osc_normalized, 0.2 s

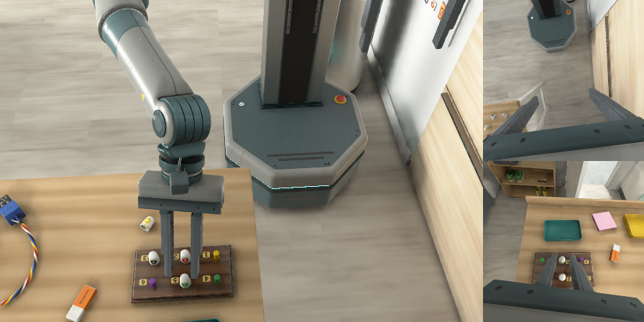R 894 -364 67, 52 -8 -85, -15 -99 0, 31. L 556 51 249, 0 0 -100, 0 100 0, 128. Camera 1224 -287 797, -60 4 -80, 6 100 0

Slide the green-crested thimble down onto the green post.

[-0.002, 0.000, -0.018, 0.000, 0.000, 0.000, 0.51, 0.000, -0.001, 0.000, 0.000, 0.000, 0.000, -1.00]
